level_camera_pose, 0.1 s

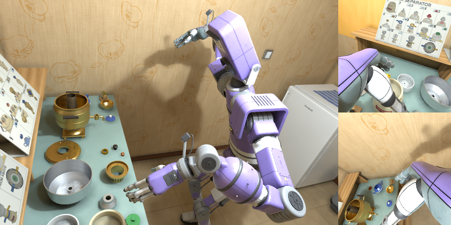R 118 365 1195, -72 54 -43, -30 31 90, 96, tips 15 -12 123, 21 106 124, 4 106 125, -13 107 122. L 9 597 484, -55 73 41, 61 1 79, 96, tips 15 12 123, 21 -106 124, 4 -106 125, -13 -107 122. Base. Camera 909, 9 56 83, 99 -16 0
R529591549428554457470531590096t500500500i500500500m500500500r500500500 L502649371445573541561501579096t500500500i500500500m500500500r500500500 B500500500

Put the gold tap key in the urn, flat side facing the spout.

R530591549 L504658368448576539560500580096
